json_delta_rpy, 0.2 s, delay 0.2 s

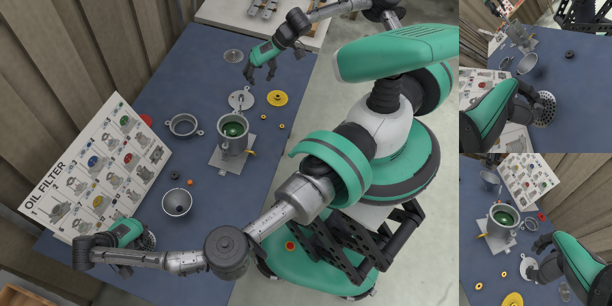R 447 17 992, -2 -2 -100, 59 80 -2, 37, tips 15 20 124, 24 73 125, 6 73 125, -10 40 66, -21 39 60. L 349 629 853, 0 0 -100, -23 97 0, 6, tips 15 -36 124, 24 -57 125, 7 -57 125, -10 -40 59, -21 -40 53. Base. Camera -40 643 1810, 37 -37 -85, -71 -71 -1

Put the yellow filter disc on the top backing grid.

{"right": {"position": {"x": 2.9, "y": -39.7, "z": -41.7}, "rotation": {"roll": 0.4, "pitch": -0.3, "yaw": -3.8}}, "left": {"position": {"x": 5.2, "y": -42.2, "z": 28.5}, "rotation": {"roll": 0.2, "pitch": 0.2, "yaw": -0.9}, "grip": 0.00, "index": {"index_x": -0.9, "index_y": 1.3, "index_z": -0.3}, "ring": {"ring_x": -0.9, "ring_y": -1.2, "ring_z": -1.1}}}
